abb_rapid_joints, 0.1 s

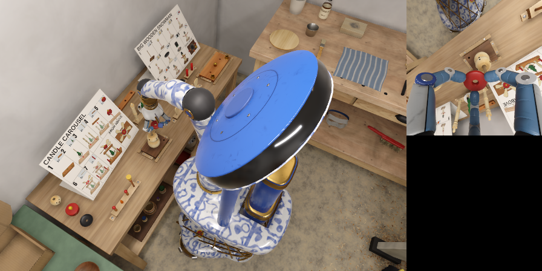R joints -34 6 -47 122 6 54 -43, 398 -62 196, 0 0 -100, 89 45 0, 38, tips 0 -25 133, 24 14 133, -23 14 133. Torso joints 538. Base. Camera -130 453 1281, 25 -45 -86, -87 -48 0
MoveAbsJ [-33.7,6.3,-46.6,122.2,5.7,53.6,-42.8], vmax, fine, tool0;
g_MoveTo 37.7;
Set_thumb [0.0,-25.3,133.5];
Set_index [24.2,14.3,133.2];
Set_middle [-23.1,14.4,133.1];
Set_torso [538.0];
Set_base [0.0,0.0,0.0];

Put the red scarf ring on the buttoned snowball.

MoveAbsJ [-33.8,9.4,-44.7,117.7,8.3,56.0,-44.5], vmax, fine, tool0;
g_MoveTo 22.6;
Set_thumb [0.0,-13.8,127.5];
Set_index [9.3,7.0,124.2];
Set_middle [-9.4,5.9,124.4];
